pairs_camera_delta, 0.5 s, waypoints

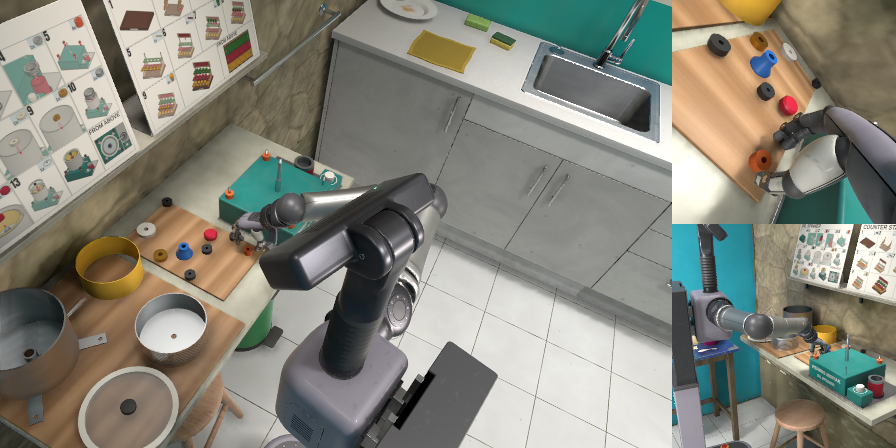R -218 49 1235, -16 66 73, -89 -42 18, 37, tips 13 14 105, 21 64 106, 5 64 105, -8 34 56. Base. Camera 1020, 16 -66 -74

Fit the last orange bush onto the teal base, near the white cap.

position x=-2 y=+5 z=+6 grip=-11 thumb thumb_x=+0 thumb_y=+6 thumb_z=+0 index index_x=-1 index_y=-7 index_z=+0 middle middle_x=+0 middle_y=-5 middle_z=+0 ring ring_x=+0 ring_y=+0 ring_z=-1
